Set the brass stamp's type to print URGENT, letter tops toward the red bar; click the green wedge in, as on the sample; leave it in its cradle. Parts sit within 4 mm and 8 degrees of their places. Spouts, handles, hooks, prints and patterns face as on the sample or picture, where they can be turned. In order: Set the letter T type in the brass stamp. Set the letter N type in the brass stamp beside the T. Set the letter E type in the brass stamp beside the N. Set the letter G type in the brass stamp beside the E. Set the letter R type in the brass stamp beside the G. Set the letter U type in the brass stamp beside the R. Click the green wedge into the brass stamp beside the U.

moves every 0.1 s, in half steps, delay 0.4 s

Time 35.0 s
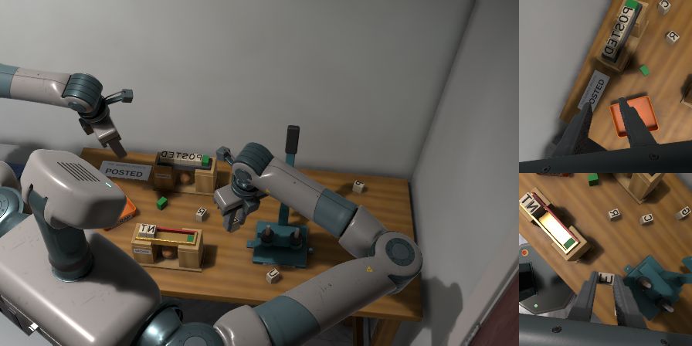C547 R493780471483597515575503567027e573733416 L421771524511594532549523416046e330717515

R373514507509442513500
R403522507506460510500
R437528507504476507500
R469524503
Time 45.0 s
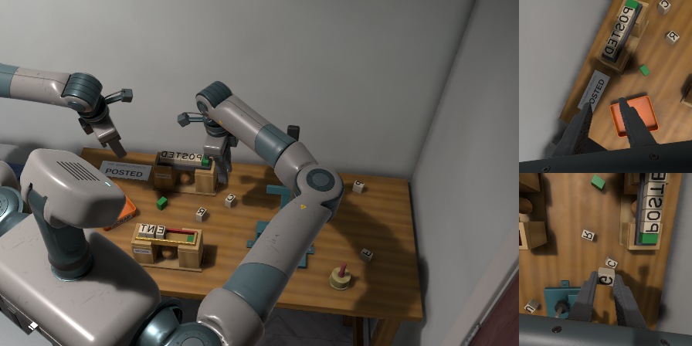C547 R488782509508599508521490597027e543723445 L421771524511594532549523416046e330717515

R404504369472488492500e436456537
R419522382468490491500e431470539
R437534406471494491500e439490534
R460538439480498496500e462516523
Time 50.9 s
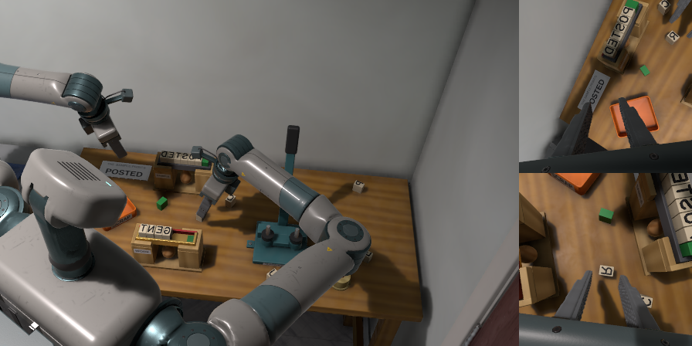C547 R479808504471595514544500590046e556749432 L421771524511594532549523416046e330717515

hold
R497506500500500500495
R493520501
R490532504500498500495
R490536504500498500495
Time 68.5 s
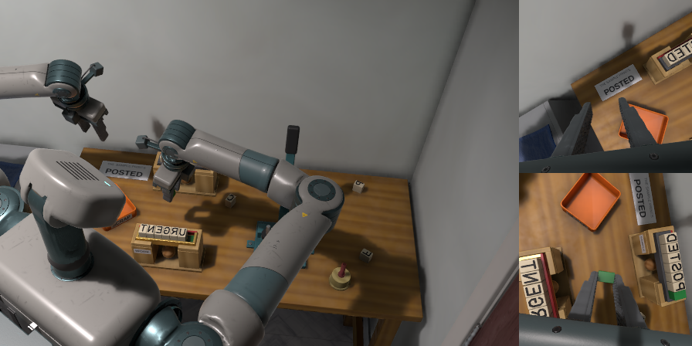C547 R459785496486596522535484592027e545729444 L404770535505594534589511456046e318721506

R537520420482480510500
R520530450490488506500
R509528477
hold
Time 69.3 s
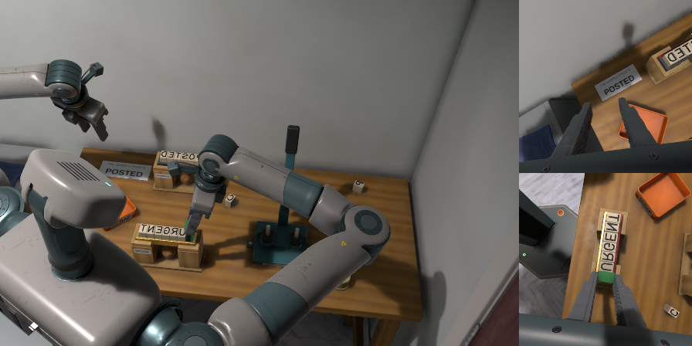C547 R472785470474597502508500600027e563733429 L404770536505594534589511456046e317721506

R500510497
R500516497
R500520494
R502522496
R502522496
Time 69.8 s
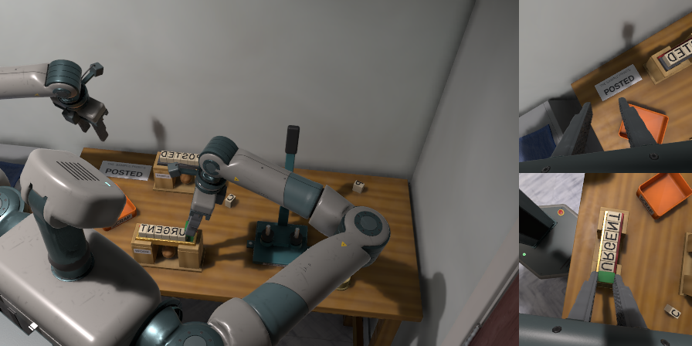C547 R472786470474597502508500600026e563734428 L404770535505594534589511456046e317721506

R500520497
R500518497
R500514497
R502516496
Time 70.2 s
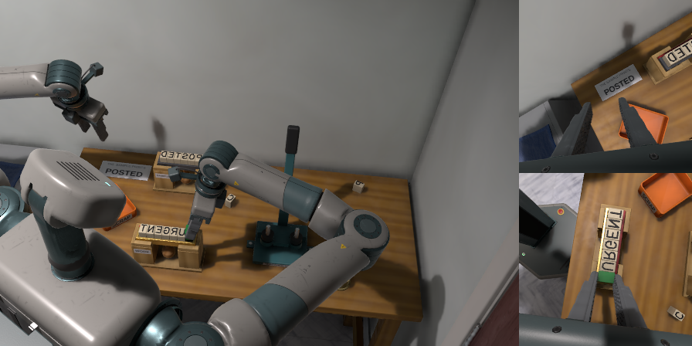C547 R472789470474597502508500600026e563737428 L404770535505594534589511456046e317721506

R502512496
R500512497
R499512496
R499514496
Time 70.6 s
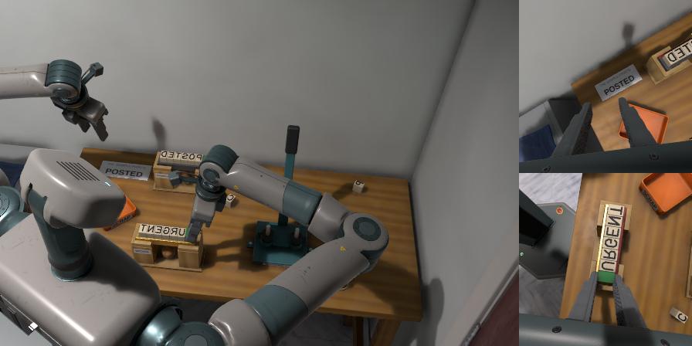C547 R472792470474597502509500600026e563739428 L404770536505594534589511456046e317721506

R498516494
R496520495
R496522495
hold
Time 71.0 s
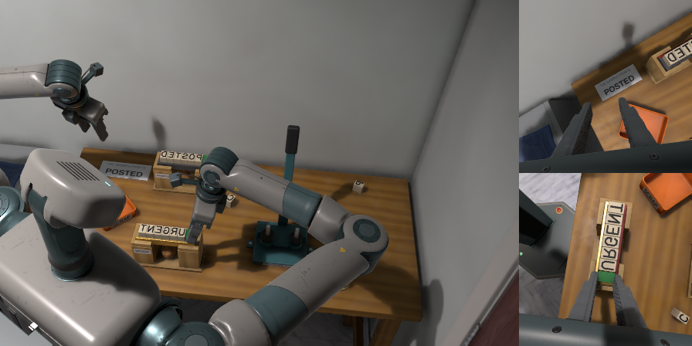C547 R472793470474597503509500600026e563739427 L404770535505594534589511456046e317721506

R496524495
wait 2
R498518494
R499512496
R499506496
R500500497
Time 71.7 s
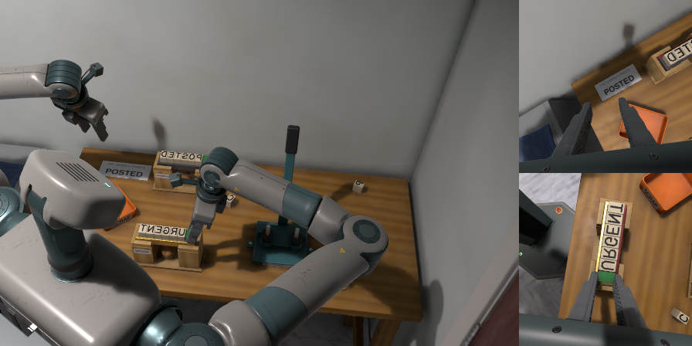C547 R472793470474597503509500600026e563739427 L404770535505594534589511456046e317721506

R500498497
R500496497
hold
hold
hold
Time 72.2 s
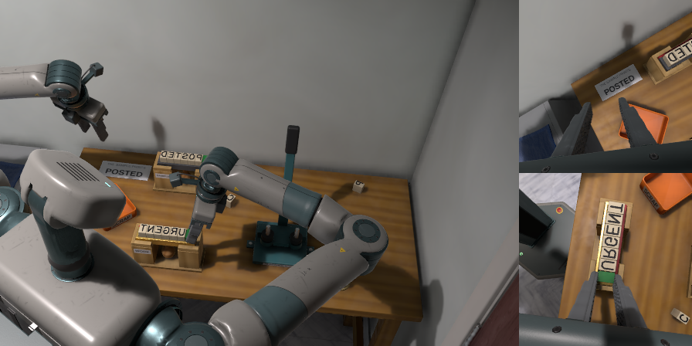C547 R472793470474597502509500600026e563739428 L404770536505594534589511456046e317721506

hold
R500496497500500500538
hold
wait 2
R500494497
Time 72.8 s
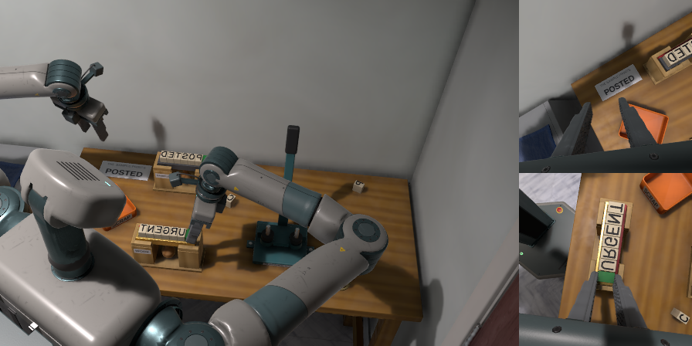C547 R472793470474597502508500600035e563739428 L404770536505594534589511456046e317721506

R500484497
R500468497502500499500
R502448496507502496500
R503428495516502488500e501434507
R508412493528504481500e497408508 Le500496500
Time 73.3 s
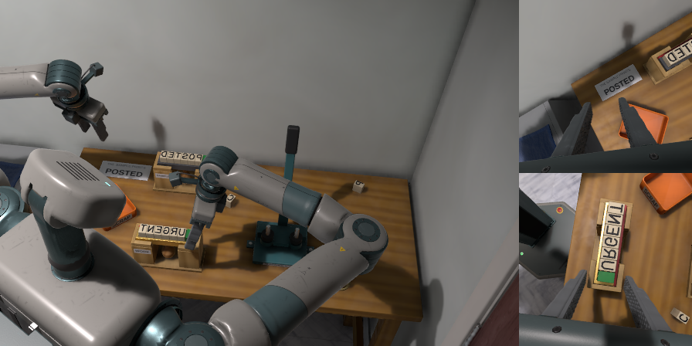C547 R472792470474597502509500600064e563738428 L404770536505594534589511456046e317721506

R508404488531504478500
R507408478525504483500
R506426473515502490500
R505448475
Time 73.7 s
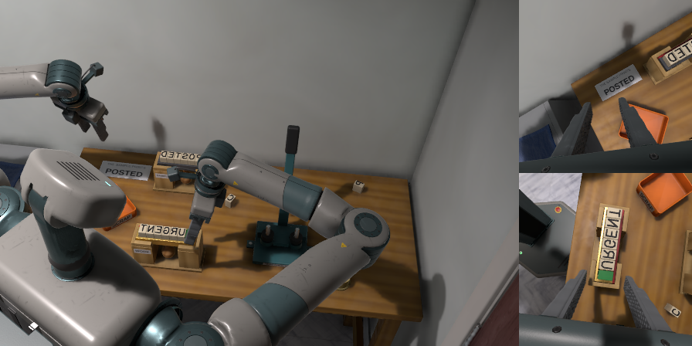C547 R473782470480597510510492599064e563729429 L404770536505594534589511456046e317721506

R503468482
R501484489
R500492494
hold
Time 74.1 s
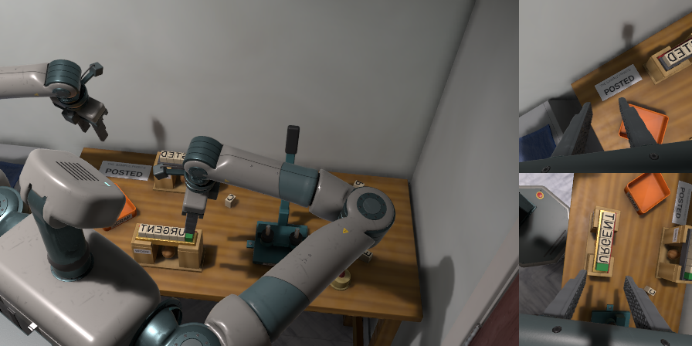C547 R474769467487597522510480597064e563716429 L404770535505594534589511456046e317720506

hold
hold
hold
hold
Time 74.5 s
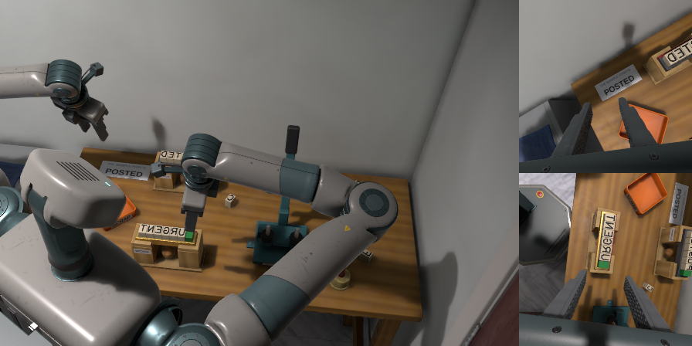C547 R474767466488597522510480597064e563714428 L404770536505594534589511456046e317720506

hold
hold
hold
hold
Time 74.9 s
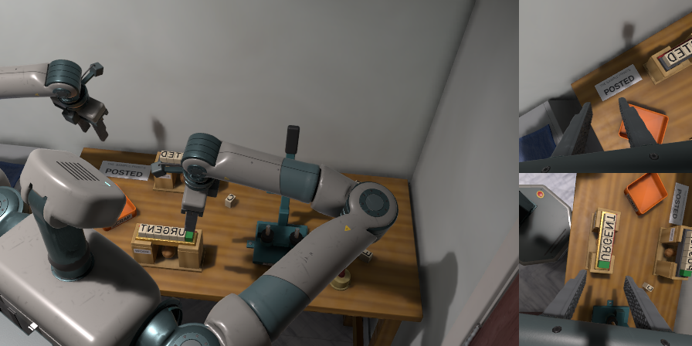C547 R474767466488597522510480597064e563714428 L404770536505594534589511456046e317720506

hold
hold
hold
hold
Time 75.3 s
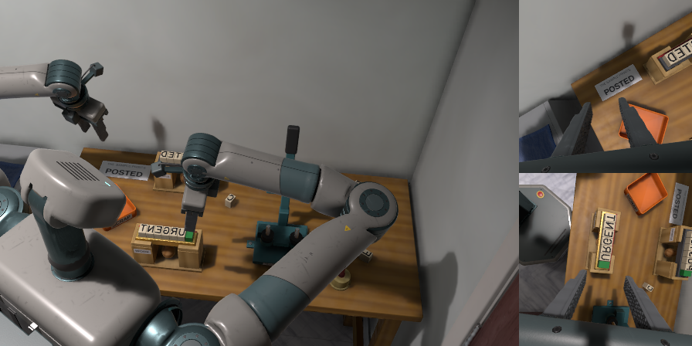C547 R474767466488597522510480597064e563714428 L404770536505594534589511456046e317720506

done
